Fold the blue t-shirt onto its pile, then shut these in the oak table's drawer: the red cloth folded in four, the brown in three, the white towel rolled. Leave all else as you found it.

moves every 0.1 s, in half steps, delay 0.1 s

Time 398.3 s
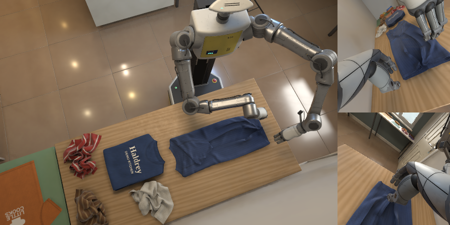C570 R643882378500600501597500524034t515526634i525576636m506576636r489576631e536851386 L678882343500600500592500540034t515474634i525424635m507424635r489424631e699776417

R529556513500492500500 L468556500500506500500e501570488
R533560512500492500500 L466558498500508500500e496574485
R531558512500494498500 L464558498498508500500e493572487
R529556513500494498500e516506516 L462556499498508500500e491572489
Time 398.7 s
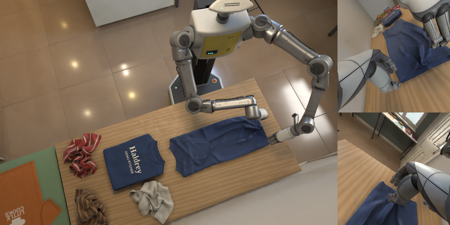C570 R649893380499600500596500529034t515526634i525576636m506576636r489576631e541854389 L672893342500600500593500536034t515474634i525424635m507424635r489424631e700788416

R521548513498494500500e528508517 L470548500e491566493
R509534505 L486536502e494550497
R502526504 L496526503e494536497
R498526502 L498524504e493536493
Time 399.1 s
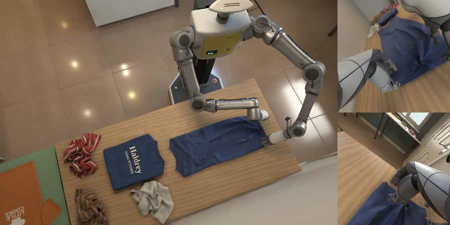C570 R654904381499600500595500533034t515526634i525576636m506576636r489576631e547856393 L666904342500600500595500533034t515474634i525424635m507424635r489424631e699800415

R498526502 L496524502
R500524502i500499500m500499500 L496524502
R498516502t501504500i500496500m500495500r500496500 L496518502t501496500i500504500m500503500r500503500
R496506502t501505500i500494500m500494500r500495500 L496506502t501495500m500504500r500504500
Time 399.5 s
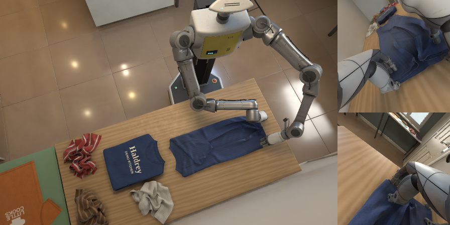C570 R654910381500600500595500532034t515526634i525576636m506576636r489576631e547858395 L666910342500600500595500533033t515474634i525425635m507425635r489424631e698806414

Ri500494500m500494500r500495500 L496506502i500503500m500503501r500504500
R496504500t501505500i500494500m500494500r500495500 L498508502t501496500i500504500m500503501r500504500
R494504499t501505500i500494500m500494500r500495500 L498506502m500503501r500504500
Rt501505500i500494500m500494500r500495500 L498506502t501497501i500503501m500504501r500504500
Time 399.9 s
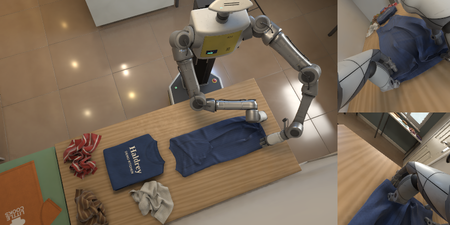C570 R653910381499600500595501532024t515528634i525569636m506569636r489571631e547858395 L665910342499600499595501533024t515470634i525429635m506430635r489429631e698806414

R496504500t501505500i500494500m500494500r500495500 L498508502t501497500i500504500m500504500r500504500
R494504499t501506500i500494500m500494500r500495500 L498508502t501495500i500504500m500505500r500504500
Ri500493499m500493499r500495500 Lt501494500i500505500m500505500r500504500
R494504499t501507499i500493499m500493499r500495500 L500508502r500504500
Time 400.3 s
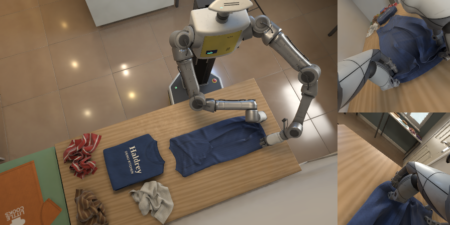C570 R653910381499600500595501532014t515532635i525562636m506562636r489564631e546858395 L664910341499600499595501533018t516468635i525433635m506434635r489434631e697806414

Rt500502499i500494499m500493499r500495500 L498508504t501493499i500504500m500504500r500504500
R494506501i500495500m500494500r500495500 L498508504t501492499i500505500m500505500r500505500
Ri500495500m500495500r500495500 Lt501492499i500505500r500505500
Rm500498499r500494500 L500508504t501494500i499500500m500504500r500505500
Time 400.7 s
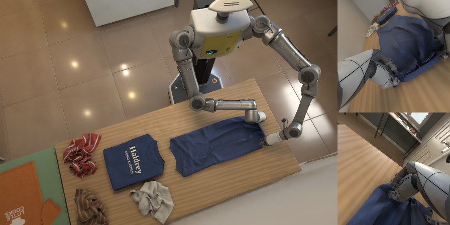C570 R652910381500600500595500532005t516534634i525556636m507555636r489558632e546858395 L664910341499600499594501533008t516463635i525437635m506439635r489439631e697806414

R496504500t501511498i499495498m500497498r500494500 Lt501495500m500505500r500505500
Rt502519495i498493497m499494497 L502508504t501494500r500505500
Rt503525492i497491495m499493496 Lt501493499i500499500m499500500r500505500
Rt503524492m499492496 Lt501494499m500501500r500501500
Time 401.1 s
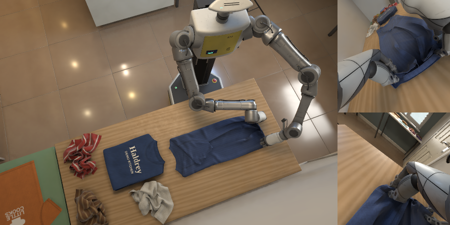C570 R652910381500600500595500532001t516535634i524550634m507553636r489552632e546858395 L663910341499600499595501533002t517459635i524438635m507442636r489445631e697806413

Rt503524492i498491496 Lt502487496i500505499m500504499
Rt503524492 Lt502480492i499510497m500507497r500499500
Rt503524492 L500506502t503475489i498512495m499508496
R494490499t503524492i497490496m500492496 L498494502t503476490
R490476499t503525492 L496478502t503477490i498511496
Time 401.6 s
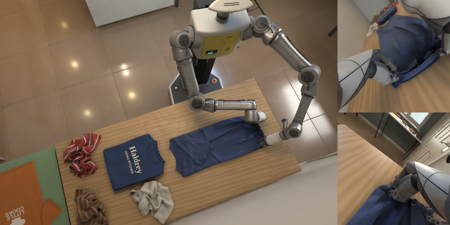C570 R652910381500600500595500532000t516536634i525550634m506553636r489551632e546858395 L663910341500600499595500533000t518455635i524440635m506442635r489446631e697806413

R490464499t503524491 L492466501t502478491m500508497
R488458501t503524492 L488458501t502478491
R484454500t503523491 L484452498t502478491
R480452498t503523491 L480450498t502477491
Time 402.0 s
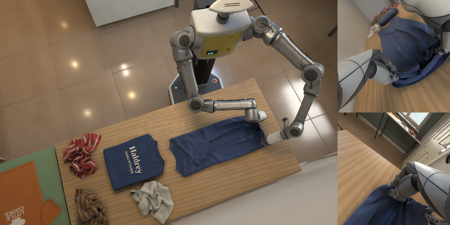C570 R650902380500600500595500532000t516537634i523552635m507553636r489551632e543857393 L662903341500600499594500533000t518455635i524440635m506442636r489446631e698800414

R476450495t503524491 L478450495t503477491
R476450495t503523491 L478450495t503477491
R476450495t503523491 L478450495t502477490
R476450495t503523491 L476450495t502477490
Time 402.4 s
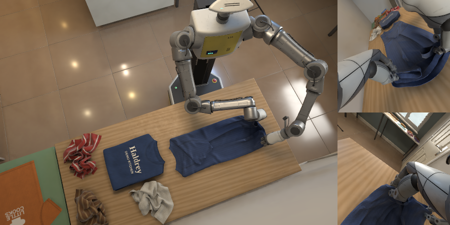C570 R645892379500600500595500532000t516537634i523552635m507553636r489551632e539854389 L658892339500600499594500533000t518455635i524440635m506442636r489446631e698792413

R472454495t503523492 L473452493t502477490e491484493
R469458492t503523492 L469456492t502477490
R465458492t503524492 L467458492t502477490
R465458492t503524491 L465458490t502477490
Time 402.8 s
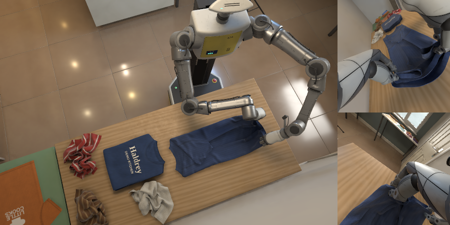C570 R638881377500600500595500532000t516537634i523552635m507553636r489551632e532850384 L651881337500600499594500533000t518455635i524440635m506442636r489446631e696784412

R465458492t503524491 L465458492t502477490
R465460492t503523491i498487494 L467458492t502477490
R467460492t503523491 L467460492t502477490
R467462492t503523491 L467460492t502477490
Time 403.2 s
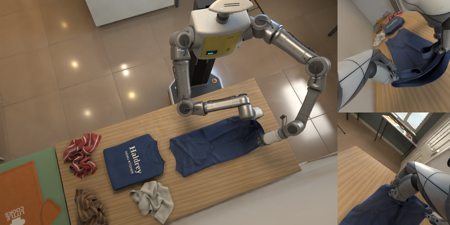C570 R632873375500600500595500532000t516537634i524553635m507553636r489551632e528847382 L645873335500600500595500533000t518455635i524440635m506442636r489446631e693779411

R478474495t502523491 L478474495t502477490
Rt502523492 Lt502477490
Rt502523492 L498498502t502477490
R500500502t502523492 Lt502477490
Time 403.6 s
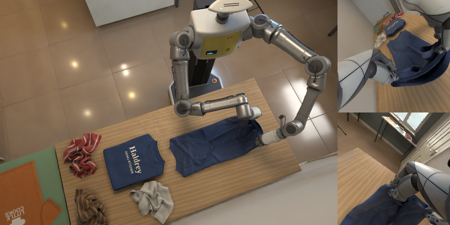C570 R628869374500600500595500532000t516537634i525553635m507553636r489551632e525845380 L641869334500600500595500533000t518455635i524440635m506442636r489446631e691776410

Rt502523492 Lt502477490
Rt502523492 Lt502477490
R496498503t502523492 L496496502t502477490
R496498503t502523492 Lt502477490
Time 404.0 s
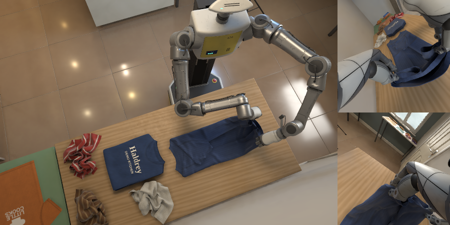C570 R628869374500600500595500532000t516538635i525553635m507553636r489551632e525845380 L641869334500600500595500533000t518455635i524440635m506442636r489446631e691776410

Rt502523492 L498496504t502477490
Rt502523491 Lt502477490
Rt502523491 Lt502477490
Rt502523491 Lt502477490
Rt502523491 Lt502477490
Rt502523491 Lt502477490
Rt502523491 Lt502477490 B501495500
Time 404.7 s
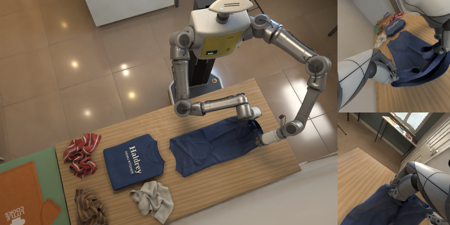C570 R628869374500600500595500532000t516538634i525553635m508553636r489551632e524845380 L641869334500600500595500533000t518455635i524440635m506442636r489446631e691776410

Rt502523492 Lt502477490 B502486500
Rt502523492 Lt502477490 B503475500
Rt502523492 Lt502477490 B505465500
Rt502523491 Lt502477490 B507455500
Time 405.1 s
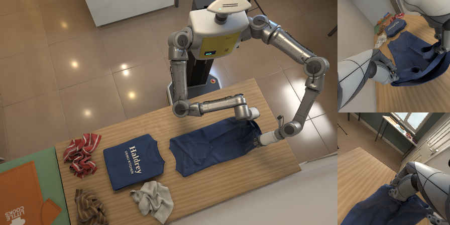C570 R624869372499600500595501532000t516538635i525553635m508553636r489551632e519845379 L637869332500600500594501533000t518455635i524440635m506442636r489446631e685776408

Rt502523491 Lt502477490 B507448500
Rt502523491 Lt502477490 B508442501
Rt502523491 Lt502477490 B509438501
Rt502523491 Lt502477490 B509436500
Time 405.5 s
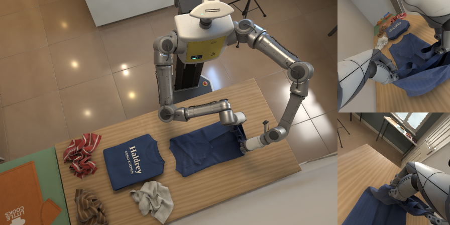C570 R601869365500600500595500532000t516538635i525553635m508553636r489551632e497845371 L614869324500600500594500533000t518455635i524440635m506442636r489446631e664776401

Rt502523491 Lt502477490 B509436500
Rt502523492 Lt502477490 B509436500
Rt502523492 Lt502477490 B508440500
Rt502523492 Lt502477490 B507445500
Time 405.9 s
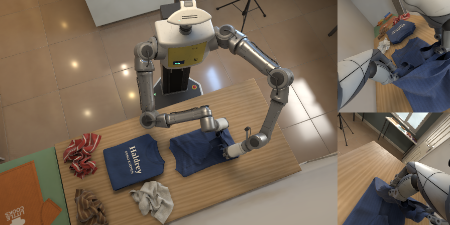C570 R575869355500600500595500533000t516538634i525553635m508553636r489551632e471845362 L588869315500600500594500533000t518455635i524440635m506442636r489446631e637776392

Rt502523491 Lt502477490 B506452500
R502498504500500500500t502523491 Lt502477490 B506461500
Rt502523491 Lt502477490 B504471500
Rt502523491 Lt502477490 B503481500
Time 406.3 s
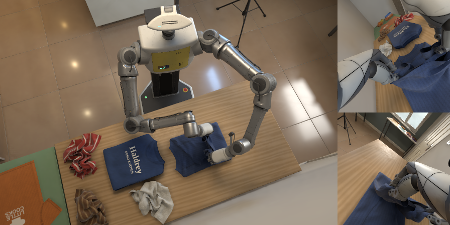C570 R553869348500600500595500533000t516538635i525553635m508553636r489551632e450845355 L567869308500600500594500533000t518455635i524440635m506442636r489446631e617776385

Rt502523491 Lt502477490 B501492500
Rt502523491 Lt502477490
Rt502523492 Lt502477490
Rt502523492 Lt502477490
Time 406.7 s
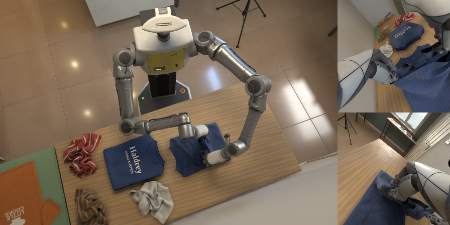C570 R549869347500600500595500532000t516538634i525553635m508553636r489551632e446845353 L562869307500600500594500533000t518455635i524440635m506442636r489446631e612776383

Rt502523492 Lt502477490
Rt502523491 Lt503477490
Rt502523491 Lt503477490
Rt502523491 Lt502477490
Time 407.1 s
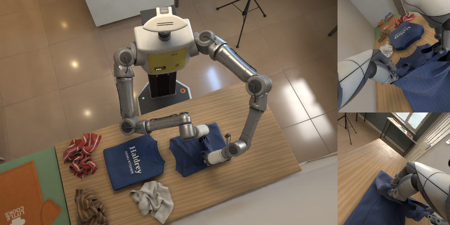C570 R549869347500600500595500533000t516538635i525553635m508553636r489551632e446845353 L563869307500600500594500533000t518455635i524440635m506442636r489446631e612776383

Rt502523491 Lt502477490
Rt502523491 Lt502477490
Rt502523491 Lt502477490
Rt502523491 Lt502477490
